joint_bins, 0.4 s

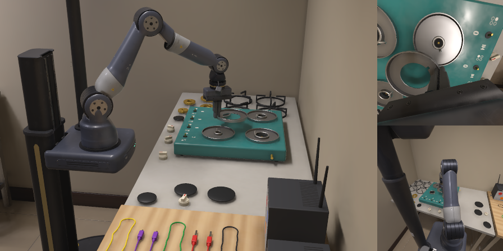R joints -27 40 77 0 62 92, 505 222 966, 0 0 -100, -91 -42 0, 3. Torso joints 522. Base. Camera 651 -1538 1650, -14 91 -38, 99 15 0

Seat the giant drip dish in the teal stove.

95 131 120 128 133 105 1 128 128 128 128
